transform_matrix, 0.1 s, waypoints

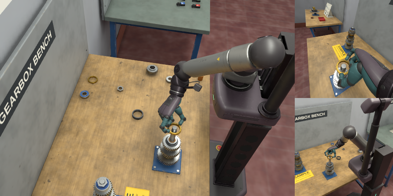R 310 277 259, -35 35 -87, 71 70 -1, 32, tips 15 15 108, 16 79 109, 6 45 63, -10 42 56, -22 42 51. Base. Camera 389 967 1236, 4 -65 -76, -99 -14 6
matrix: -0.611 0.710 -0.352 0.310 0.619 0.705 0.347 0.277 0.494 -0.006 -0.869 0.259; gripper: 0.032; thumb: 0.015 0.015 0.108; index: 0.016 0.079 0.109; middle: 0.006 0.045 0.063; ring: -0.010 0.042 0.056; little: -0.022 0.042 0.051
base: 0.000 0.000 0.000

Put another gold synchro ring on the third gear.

matrix: -0.610 0.710 -0.352 0.311 0.616 0.704 0.353 0.277 0.498 -0.001 -0.867 0.201; gripper: 0.016; thumb: 0.015 0.020 0.107; index: 0.016 0.073 0.108; ring: -0.010 0.043 0.055; little: -0.021 0.041 0.051
